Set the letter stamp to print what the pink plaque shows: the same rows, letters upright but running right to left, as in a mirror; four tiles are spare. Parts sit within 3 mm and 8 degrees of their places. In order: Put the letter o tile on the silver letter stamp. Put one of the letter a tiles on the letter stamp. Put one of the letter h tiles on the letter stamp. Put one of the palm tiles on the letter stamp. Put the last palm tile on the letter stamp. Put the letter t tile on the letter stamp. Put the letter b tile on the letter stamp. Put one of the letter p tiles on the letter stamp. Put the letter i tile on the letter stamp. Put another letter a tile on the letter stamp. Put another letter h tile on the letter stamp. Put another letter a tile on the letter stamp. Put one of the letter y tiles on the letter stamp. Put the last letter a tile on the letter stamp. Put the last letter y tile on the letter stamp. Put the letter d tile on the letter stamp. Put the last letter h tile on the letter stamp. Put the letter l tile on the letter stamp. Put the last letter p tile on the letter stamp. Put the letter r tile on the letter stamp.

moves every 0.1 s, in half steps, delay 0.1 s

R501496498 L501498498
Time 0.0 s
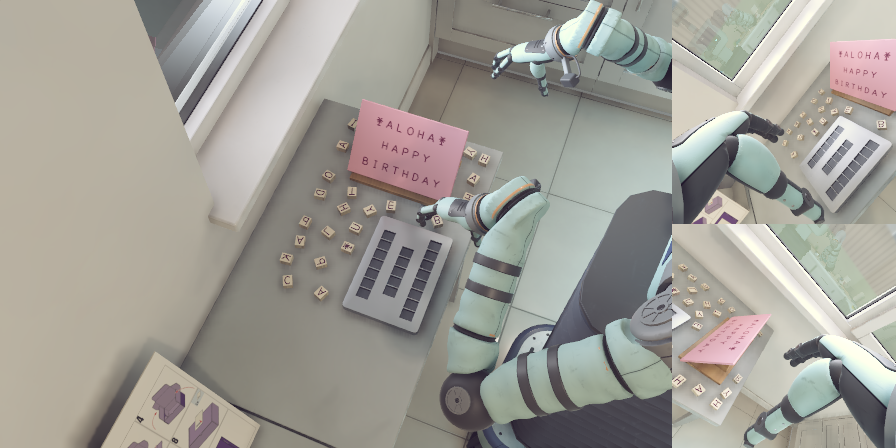C561 R564776476500600500414500552081t513490603i518589604m503590605e639779482 L526780399500600500586500448081t513510603i518411604m503410605e526768323

B504502502
B514508507
L498498499 B527515514
B538521520
B545525523
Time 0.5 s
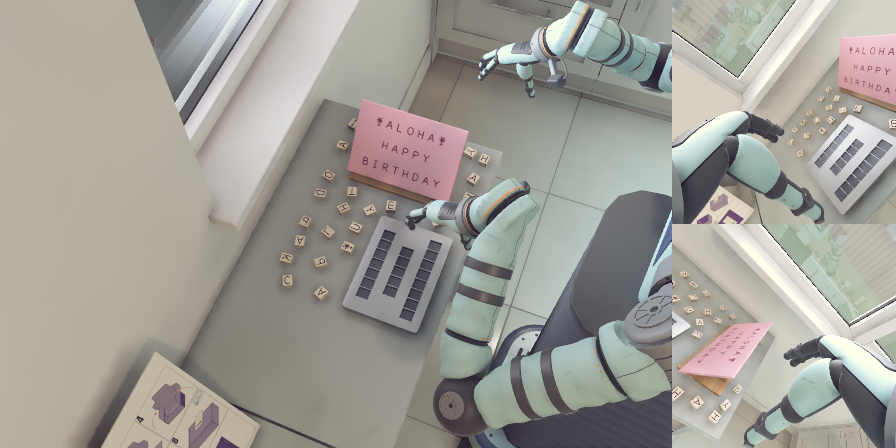C561 R550776474499600500412499548081t513490603i518589604m503590605e622779483 L515779396499600500588501452081t513510603i518411604m503410605e516768319

B548526525
B548526525
R510496499 B542523522
B532518517
B520511510
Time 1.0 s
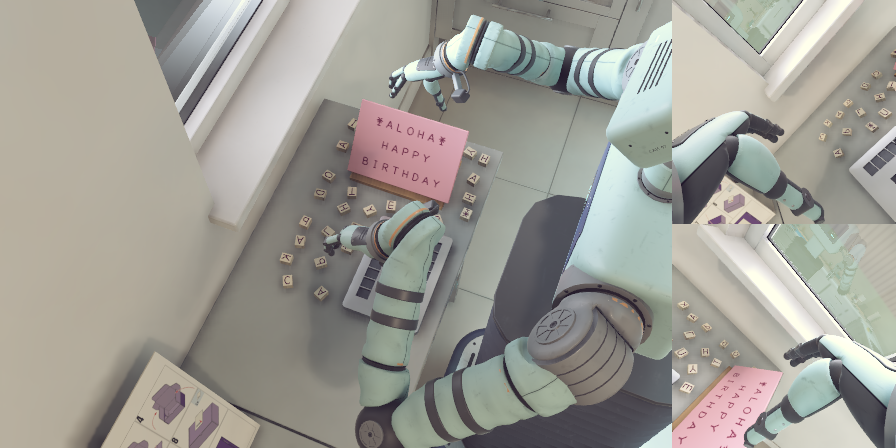C561 R511777467501600500409501541081t513490603i518589604m503590605e587779483 L483780387501600500591499459081t513510603i518411604m503410605e494768311

B508505504
hold
hold
hold
hold
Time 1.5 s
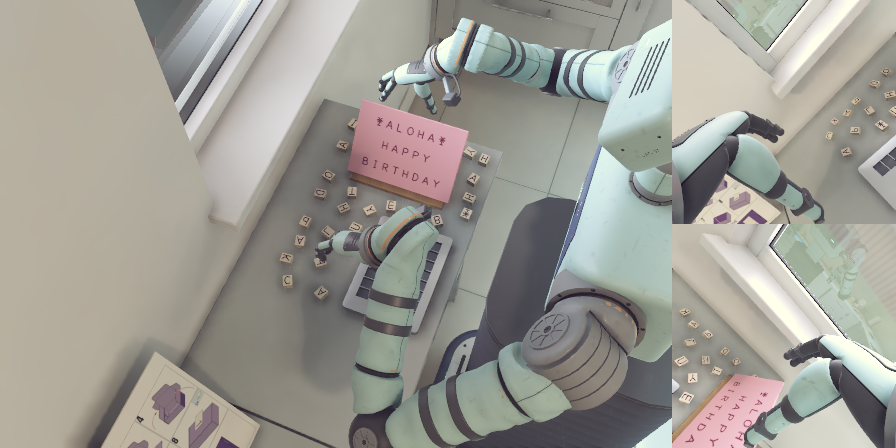C561 R512776467500600500408500540081t513490603i518589604m503590605e584779483 L484779386500600500592500460081t513510603i518411604m503410605e493768310

hold
hold
hold
hold
hold
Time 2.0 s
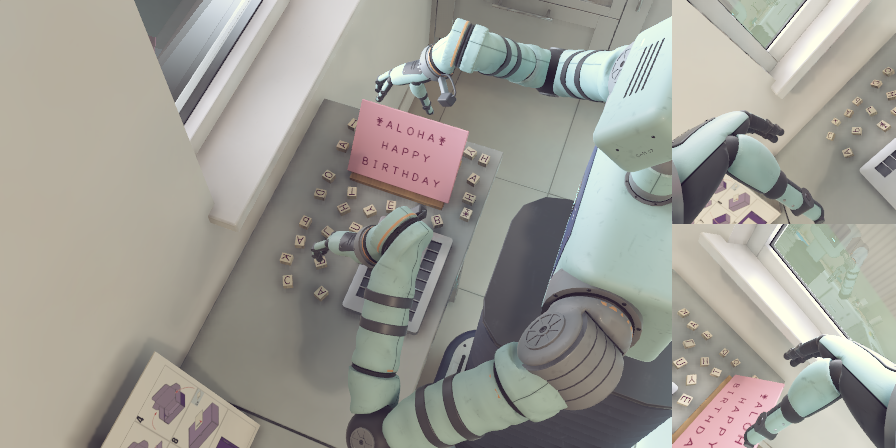C561 R510776466500600500408500540081t513490603i518589604m503590605e583779483 L482780386500600500592500460081t513510603i518411604m503410605e492768310

R503498499 L503498499
R498508499e508484529 L500508500e484486492
R498524499e513472556 L500524500e469478485
R500538500e514478559 L500538500e467486485
R503548499e514486552 L501546498e471496486
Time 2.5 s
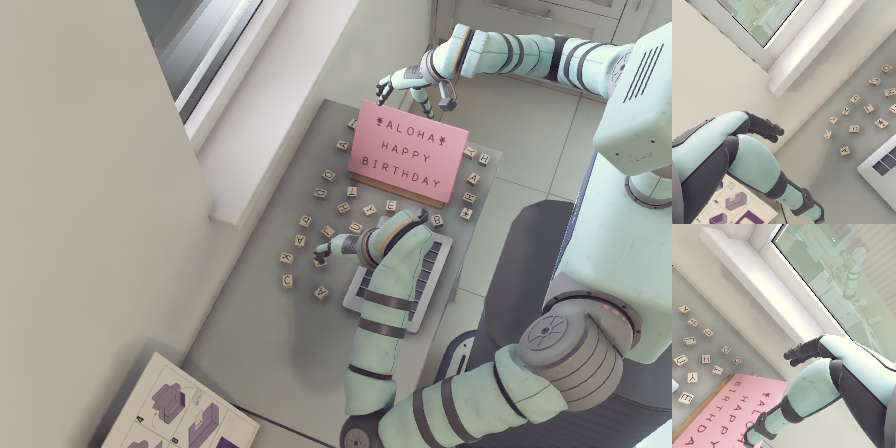C561 R510782467501600500408500540081t513490603i518589604m503590605e586775492 L482786386500600500592500460081t513510603i518411604m503410605e488766308

R503544499e509492542 L501544498e475504491
R503538499e503498533 L501540498e477508495
R501536498e499500528 L501536498e479510499
R501536498e498500525 L501534498e479510499
R501534498498500499500e496500524 L501534498e480510501
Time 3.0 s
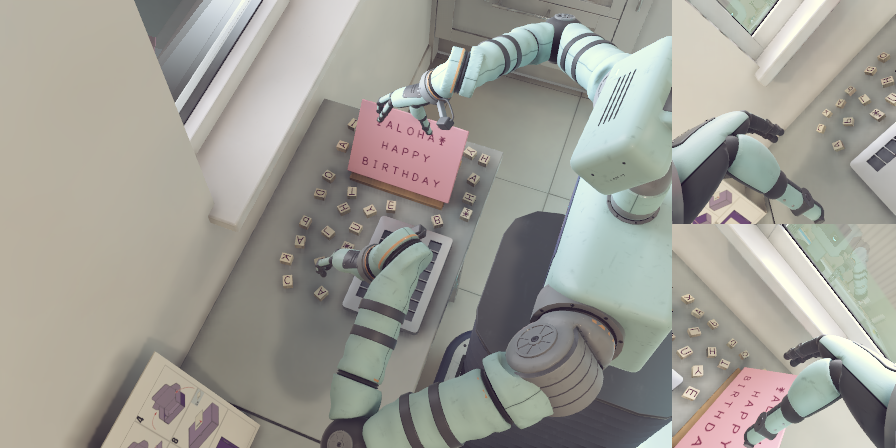C561 R510795467500600500408500540081t513490603i518589604m503590605e587774501 L482798386500600500592500460081t513510603i518411604m503410605e482768306

R501530498e495498523 L503532499e479508503
R504526498e494492524 L504528498e477500502
R504516498e494482524 L502516497e476490504
Re496476517 Le484482502
hold
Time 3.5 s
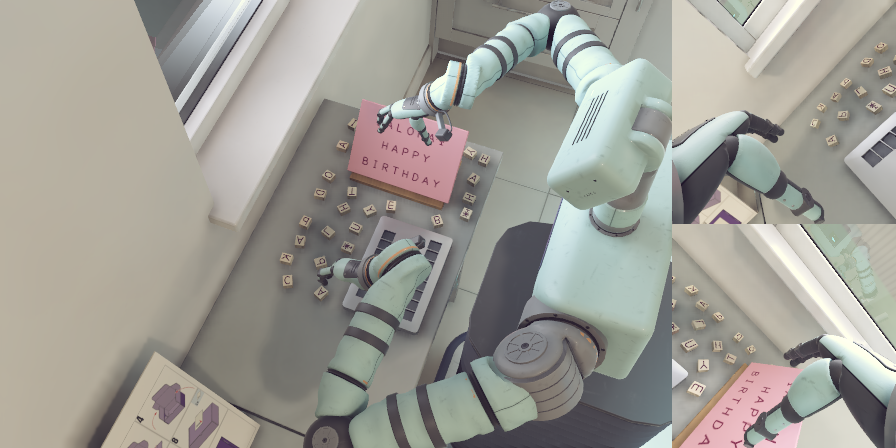C561 R510802467501600500408501540081t513490603i518589604m503590605e586771507 L482805386500600500592500460081t513510603i518411604m503410605e476767307

hold
R504498498502500501500
hold
Re499492502
Re499462509
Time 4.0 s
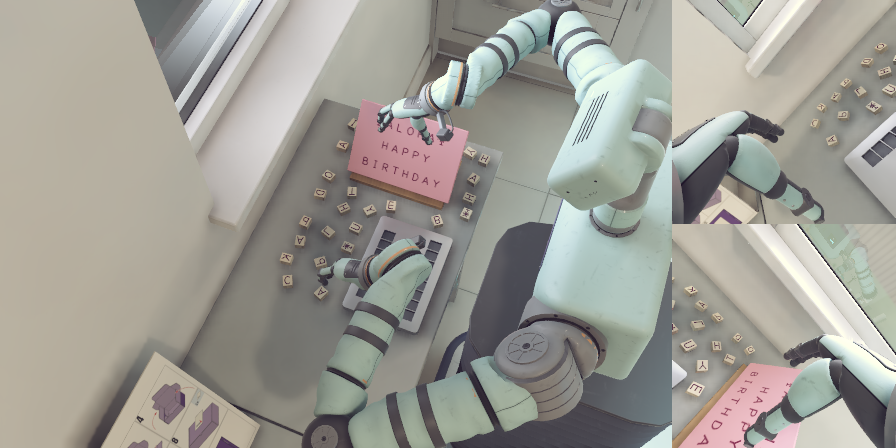C561 R510801467500600500408500540081t513490603i518589604m503590605e586769507 L482804386500600500592500460081t513510603i518411604m503410605e476766307

R501498498e497432515 L503498499
Re495428511
Re494436506
Re492438502
Re493442503
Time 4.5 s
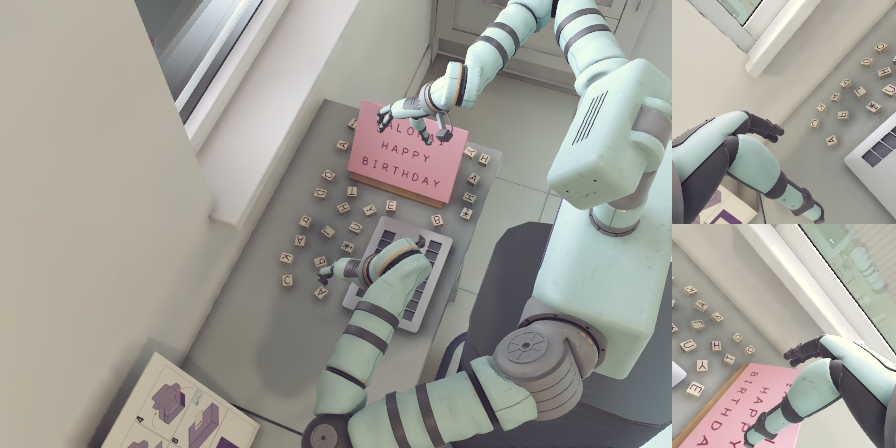C561 R510801467500600501408500540081t513490603i518589604m503590605e585751510 L482804386500600500592500460081t513510603i518411604m503410605e476766307

hold
hold
hold
hold
R482500502500504500500t500501500i500499500m500499500e481502497 L491500518500516500500t500499500i500501500m500501500
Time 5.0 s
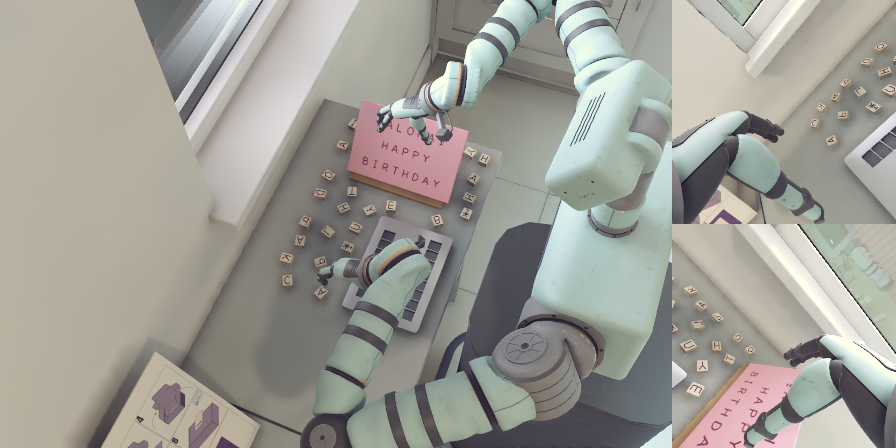C561 R510801467500600500408500540081t513490603i518589604m503590605e584747510 L482804386500600500592500460081t513510603i518411604m503410605e476766307

R458506506500508500500t500506501i500494501m500493500 L475504541500534500500t500494501i500506501m500507500
R433520511500510500500t500511501i500489501m500488500 L459514566500552500500t500489501i500511501m500512500
R415536516500514500500t500515501i500486501m500488500 L448526588502566501500t500485501i500514501m500512500
R415548516499514502500t500513500i500488500m500488500 L444538593503570499500t500487500i500512500m500512500
R425556513501514503500t500511500i500489500m500488500 L447548589503568499500t500489500i500511500m500512500
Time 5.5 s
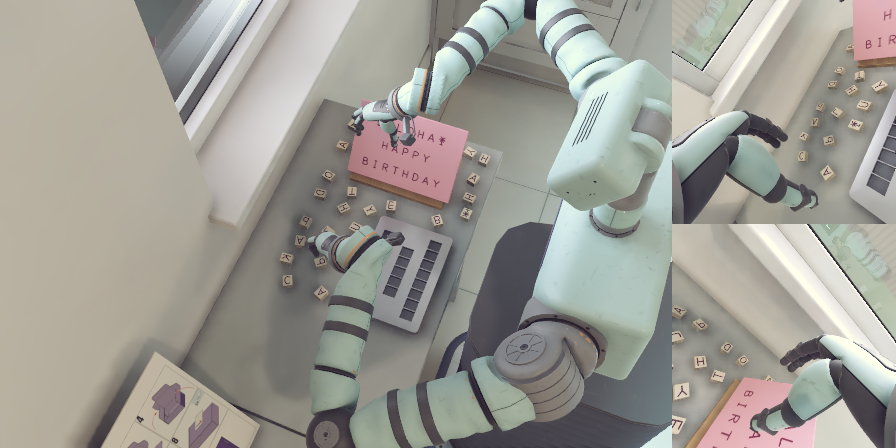C561 R491809470501600499413501550057t513505605i518574606m503576605e570755506 L471811405501600499561498421057t513495605i518426606m504424605e477775313

R435564512502512501500t500512500i500489500m500488500 L451556583503564502500t500488500i500511500m500512500
R440568511502510501500t500506500i500495500m500493500 L455562576503560502500t500494500i500505500m500507500
R446572510501510503500t500504500i500495500m500495500 L459568571503556502500t500496500i500505500m500505500
R450572510501510503500t500503500i500497500m500496500 L462570566503552502500t500497500i500503500m500504500
R457566508501508503500i500496500m500499500 L467566557503544502500t500498500m500501500
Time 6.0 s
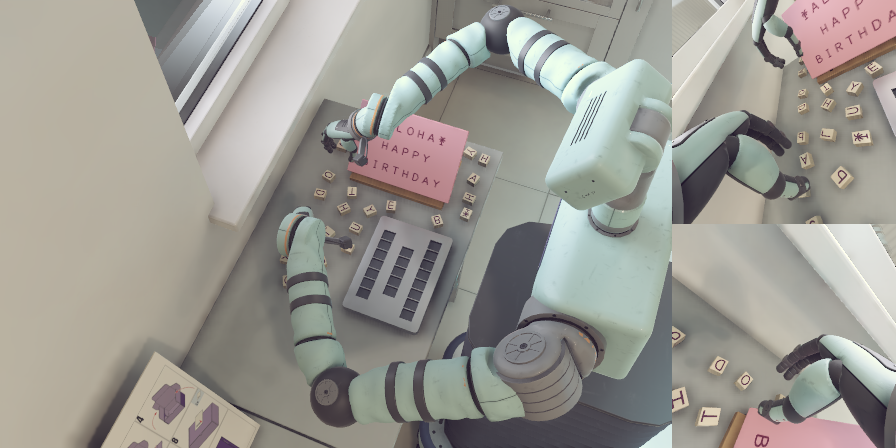C561 R474829474501600500419501558036t513515605i518563606m504563605e557768497 L458829426501600499509499400036t513485605i518437606m504437605e479781333

R465556506501506503500t500501500i500499500m500499500e470532469 L473556545502534501500t500496499i500504499m500502499
R478538505t500502500i500498500m500498500e478520476 L482540531502524501500t500499500i500502500m500501500
R487524501502502501500t500501500i500500499m500499500e485516483 L491524518502516501500i500499500
R496510499502502501500e492510490 L497510508502508501500i500499500
Ri500501500 Li500499500
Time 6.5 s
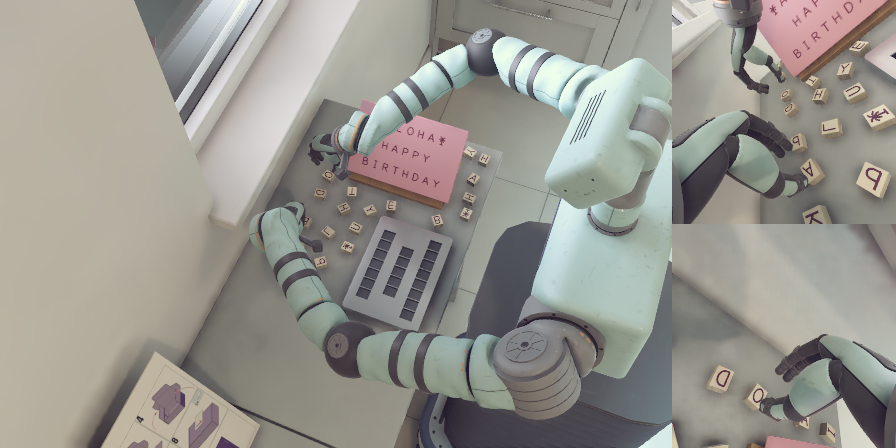C561 R468839475500600500421500561032t513517605i518561605m504561605e552774492 L453839434501600500488500401032t513483605i518439605m504438605e484784349

R501496498
L504498498
hold
hold
R502496497 L502494497
R502494497 L503494495
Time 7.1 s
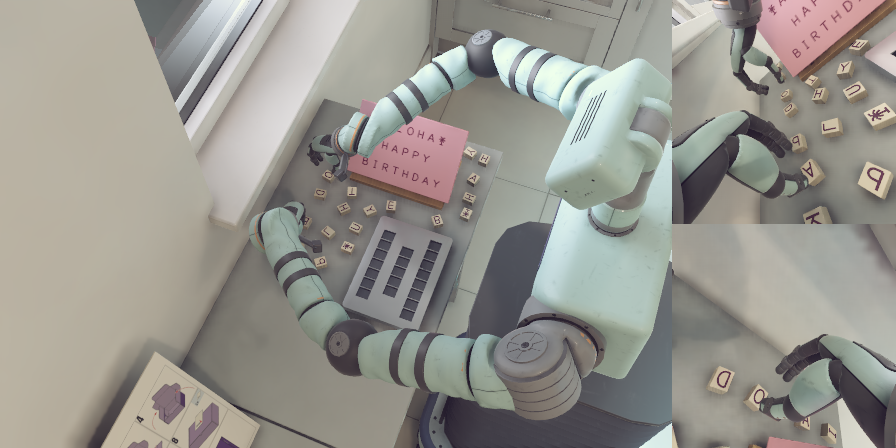C561 R468839475500600500421500561032t513517605i518562605m504562605e552774492 L453839434500600500488500401033t513484605i518438605m504439605e484783349

hold
L502496497
hold
hold
R503520499
R504544498
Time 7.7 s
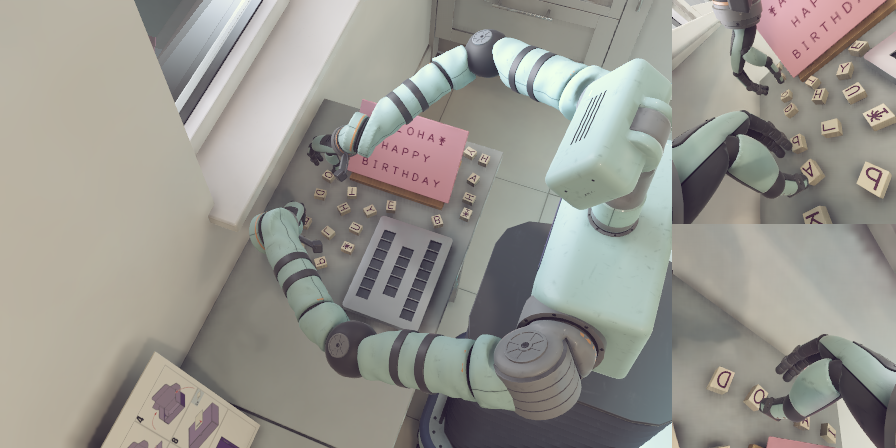C561 R468839475500600500421500561032t513517605i518562605m504562605e552775492 L454839434500600500488500401033t513484605i518438605m504439605e484783348

R504542498
R503530499t500503500i500497500m500497500
R503520499t500506500i500495500m500495500
R502510497i500495500m500495500
Rt500505500i500495500m500495500
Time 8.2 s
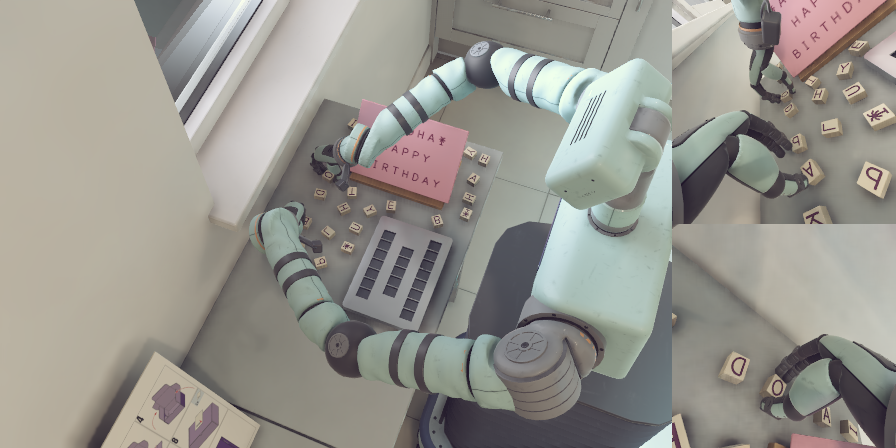C561 R469850475500600500421500561024t513521605i518558605m504557605e552780489 L454839434500600500488500401033t513484605i518438605m504439605e484784348

Rt500505500i500495500m500495500
Rt500503499i500498499m500499499
Rt500504498
R500492500
R501484498t500505499i500497500m500499500
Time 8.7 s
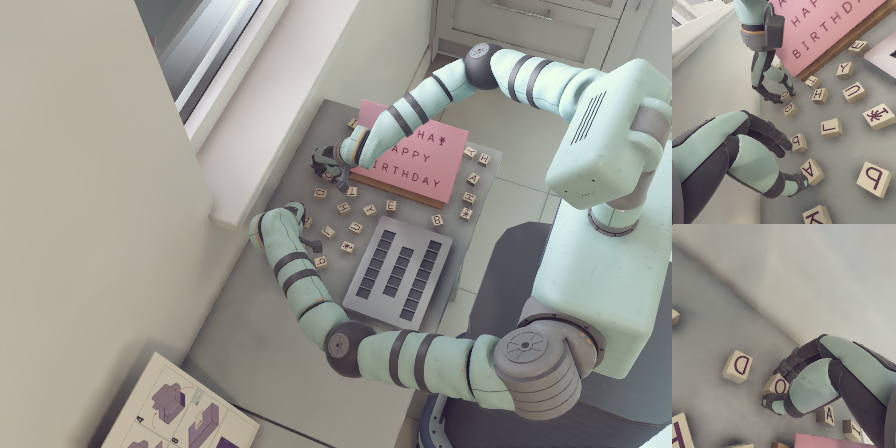C561 R469850475500600500421500561021t513522604i518556605m504556605e552780489 L453839434500600500488500401033t513484605i518438605m504439605e484784348

R501472498m500498500
R503462495
R514454475500498500500e500478512
R523452450500494500500e500478512
R535468420500490500500
